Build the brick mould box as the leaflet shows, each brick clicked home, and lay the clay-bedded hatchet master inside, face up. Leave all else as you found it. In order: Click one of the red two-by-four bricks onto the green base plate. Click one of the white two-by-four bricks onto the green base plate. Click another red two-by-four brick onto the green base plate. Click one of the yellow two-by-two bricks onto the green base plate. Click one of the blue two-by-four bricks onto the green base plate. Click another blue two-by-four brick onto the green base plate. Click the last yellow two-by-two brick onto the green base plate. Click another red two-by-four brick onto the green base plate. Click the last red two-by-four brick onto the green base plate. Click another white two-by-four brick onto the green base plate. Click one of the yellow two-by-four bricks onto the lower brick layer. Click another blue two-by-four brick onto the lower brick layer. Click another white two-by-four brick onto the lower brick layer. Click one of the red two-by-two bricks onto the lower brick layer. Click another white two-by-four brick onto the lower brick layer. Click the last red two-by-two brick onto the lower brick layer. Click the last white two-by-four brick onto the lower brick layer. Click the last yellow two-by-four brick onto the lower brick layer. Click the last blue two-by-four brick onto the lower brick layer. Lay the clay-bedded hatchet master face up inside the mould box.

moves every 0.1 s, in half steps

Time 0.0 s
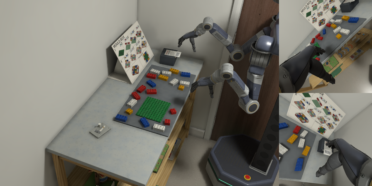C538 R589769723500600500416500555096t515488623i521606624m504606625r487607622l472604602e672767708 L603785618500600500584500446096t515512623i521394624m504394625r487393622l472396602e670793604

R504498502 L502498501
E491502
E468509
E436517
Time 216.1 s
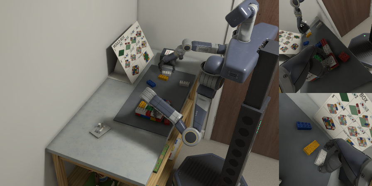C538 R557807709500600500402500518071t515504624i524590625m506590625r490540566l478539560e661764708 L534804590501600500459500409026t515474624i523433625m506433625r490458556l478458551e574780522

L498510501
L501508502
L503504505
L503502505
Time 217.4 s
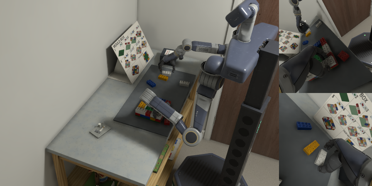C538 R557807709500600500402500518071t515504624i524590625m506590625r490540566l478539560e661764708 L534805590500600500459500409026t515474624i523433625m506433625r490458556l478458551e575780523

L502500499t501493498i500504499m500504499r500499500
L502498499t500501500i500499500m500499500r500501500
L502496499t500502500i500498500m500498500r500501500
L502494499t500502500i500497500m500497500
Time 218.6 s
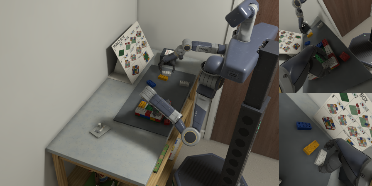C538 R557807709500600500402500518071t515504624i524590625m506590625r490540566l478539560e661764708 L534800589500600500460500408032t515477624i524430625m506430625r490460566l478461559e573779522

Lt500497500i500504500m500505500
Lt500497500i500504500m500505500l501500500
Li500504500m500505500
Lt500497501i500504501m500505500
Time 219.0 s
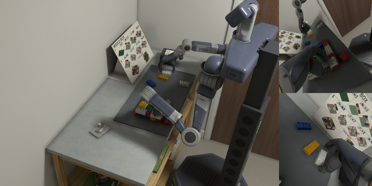C538 R557807709500600500402500518071t515504624i524590625m506590625r490540566l478539560e661764708 L534800589500600500460500408023t515474624i524435625m506437625r490460566l479461559e573779522

Li500504501m500505500
Lt500496500i500505500m500505500
Lt500494500i500507500m500505500
Lt500494500i500507500m500505500
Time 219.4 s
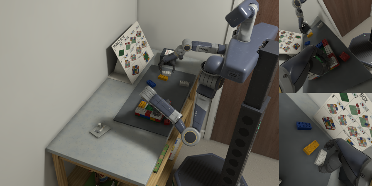C538 R557807709500600500402500518071t515504624i524590625m506590625r490540566l478539560e661764708 L534800589500600500460500408011t515469625i524441626m506443626r490460566l479461559e573779522

Lt500495500i500507500m500506500
Lt500495500i500507499m500506500
Lt500495500
L502500499t500495500
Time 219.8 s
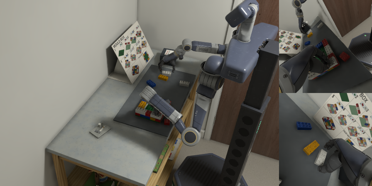C538 R557807709500600500402500518071t515504624i524590625m506590625r490540566l478539560e661764708 L534800589500600500460500408000t515462625i524449625m506449626r490460566l479461559e573779522

L502506499t500494500
L502512499t500497499i500502500m500501499
L502518499t501489496i499506498m500507497r500499499l500500499
L502526499t500492497i499503499m500505498r500499498l500499498
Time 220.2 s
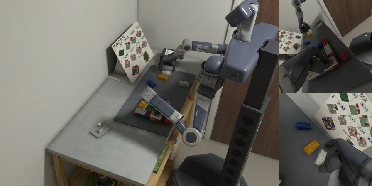C538 R557807709500600500402500518071t515504624i524590625m506590625r490540566l478539560e661764708 L534802589500600501460500408000t515461625i523453625m506452624r490460565l479461559e574780522

L501530497498500501500r500500498
L501532497t501490496i499502499r500500498l500500498e510504501
Lt501489496m499504499r500500498l500500498
L499532496t501491497i500501499m499503499
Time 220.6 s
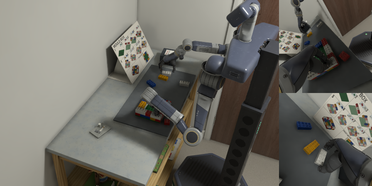C538 R558807709500600500402500518071t515504624i524590625m506590625r490540566l478539560e661764708 L534802590498600500460500408000t515462624i523453624m506452624r490460562l478460556e575779522

hold
L498532497t501489497i499502500m500504499
L498528497t502488497r500499499
R494504499 L498512497t502486496i499503499m500505499
R494510499 L502492496
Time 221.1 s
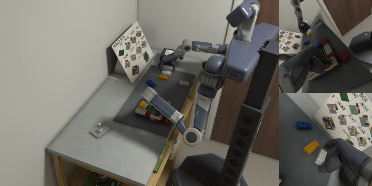C538 R557808710500600500402500518071t515504624i524590625m506590625r490540566l478539560e660764708 L534802590498600500460499408000t515462625i523453625m506452624r490459561l478460556e574779522

R497516499e498498501 L508480494501494497500t501494497i501494501m500497500r500500501
R502520499500498500500 L516472494502490499500t500509499i502485502m501486500r500500502l500500502e510496493
R506512498 L514480496500492500500t500519501i503477502m500478501l500500503e500478471
R505504497500500500500 Lt500519501i500483499m499484500r500500502l500500502e484456451
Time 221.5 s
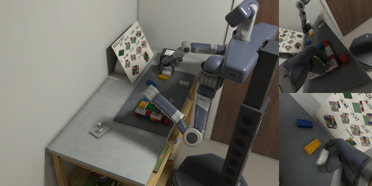C538 R557811710500600500401500517071t515504624i524590625m506590625r490540566l478539560e661765707 L536798589499600500465500406014t515469624i524440627m507439625r490459563l478460558e575777519

Li499486499m499487500r500500502l500500502e477444443
R499500498 Ll501500501e475438447
L502500499r500501501e474434450
Lr500501501e473430456
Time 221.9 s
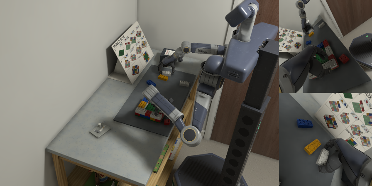C538 R557812709500600500401500517071t515504624i524590625m506590625r490540566l478539560e661765707 L536798589500600499465499406038t515480624i523427626m506426625r490459565l479460559e569764507

Ll500501500e472428461
Le471426467
Le471424474
Le471424481
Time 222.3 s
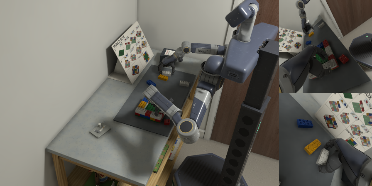C538 R557811709500600500401500517071t515504624i524590625m506590625r490540566l478539560e661765707 L536798589500600499465499406039t515480624i523426626m506426625r490460566l479461559e562747500

Le470420487
Le468420495
Le469424501
Le472424504
